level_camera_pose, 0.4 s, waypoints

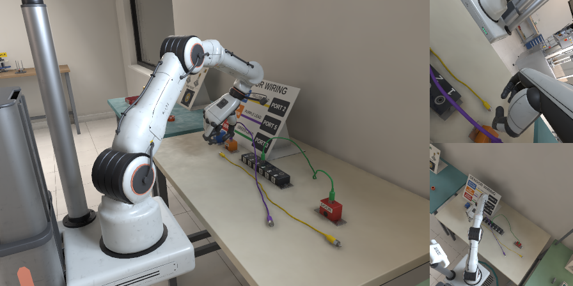R -3 468 1250, -9 96 28, -85 7 -52, 12, tips 24 43 155, 25 91 156, 9 62 105, -14 57 94, -30 55 84. Base. Camera 529, -2 35 94, 100 4 0
R499617562491596528415507448012t500500500i500500500m500500500r500500500l500500500 B500500500

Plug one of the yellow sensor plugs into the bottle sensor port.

R501621563488595529409501458012t500499500
